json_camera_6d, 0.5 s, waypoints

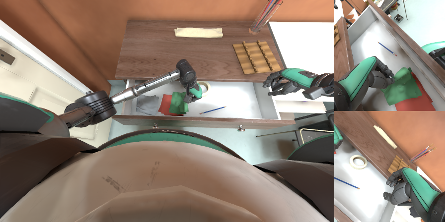R 428 -92 464, 0 28 96, -19 -94 28, 22, tips 15 28 124, 21 65 125, 4 65 125, -12 66 122, -27 68 109. L 111 -57 599, -28 31 91, -96 -14 -25, 0, tips 15 -37 126, 21 -52 126, 4 -51 126, -12 -47 122, -28 -49 109. Base. Head 6 66. Camera 642, -1 -33 -94
{"right": {"position": [0.428, -0.092, 0.464], "rotation": [-0.982, 0.179, -0.057, -0.188, -0.942, 0.278], "gripper": 0.022, "thumb": [0.015, 0.028, 0.124], "index": [0.021, 0.065, 0.125], "middle": [0.004, 0.065, 0.125], "ring": [-0.012, 0.066, 0.122], "little": [-0.027, 0.068, 0.109]}, "left": {"position": [0.111, -0.057, 0.599], "rotation": [-0.048, 0.939, -0.339, -0.958, -0.140, -0.252], "gripper": 0.000, "thumb": [0.015, -0.037, 0.126], "index": [0.021, -0.052, 0.126], "middle": [0.004, -0.051, 0.126], "ring": [-0.012, -0.047, 0.122], "little": [-0.028, -0.049, 0.109]}, "base": [0.000, 0.000, 0.000], "head": [0.099, 1.149]}

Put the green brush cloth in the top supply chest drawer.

{"right": {"position": [0.428, -0.092, 0.464], "rotation": [-0.982, 0.179, -0.057, -0.188, -0.942, 0.278], "gripper": 0.023, "thumb": [0.015, 0.028, 0.124], "index": [0.021, 0.066, 0.125], "middle": [0.004, 0.066, 0.125], "ring": [-0.013, 0.065, 0.122], "little": [-0.027, 0.068, 0.109]}, "left": {"position": [0.150, -0.043, 0.630], "rotation": [-0.058, 0.941, -0.334, -0.958, -0.146, -0.246], "gripper": 0.000, "thumb": [0.016, -0.053, 0.120], "index": [0.020, -0.044, 0.123], "middle": [0.004, -0.048, 0.124], "ring": [-0.013, -0.047, 0.121], "little": [-0.028, -0.049, 0.109]}, "base": [0.000, 0.000, 0.000], "head": [0.099, 1.149]}
